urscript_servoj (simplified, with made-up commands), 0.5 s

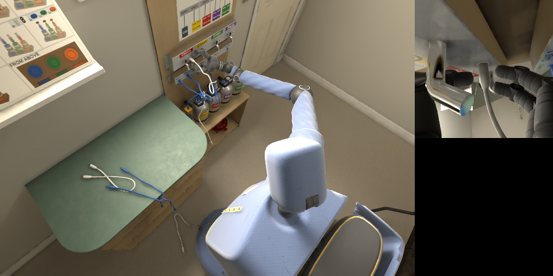R joints 50 62 -65 76 24 46 -72, 961 -467 1027, 59 76 28, -14 43 -89, 32, tips 0 -28 158, 15 27 160, -15 26 160. Torso joints 641. Base. Camera 152 232 1950, 32 -36 -88, -69 -72 5
servoj([0.8657, 1.0866, -1.1281, 1.3235, 0.4163, 0.8068, -1.2602])
rq_move(202)
set_thumb([0.000, -0.028, 0.158])
set_index([0.015, 0.027, 0.160])
set_middle([-0.015, 0.026, 0.160])
set_torso([0.641])
set_base([0.000, 0.000, 0.0000])

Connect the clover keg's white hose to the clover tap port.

servoj([0.7791, 1.1718, -1.0871, 1.3798, 0.4818, 0.8349, -1.2197])
rq_move(201)
set_thumb([0.000, -0.028, 0.159])
set_index([0.015, 0.027, 0.161])
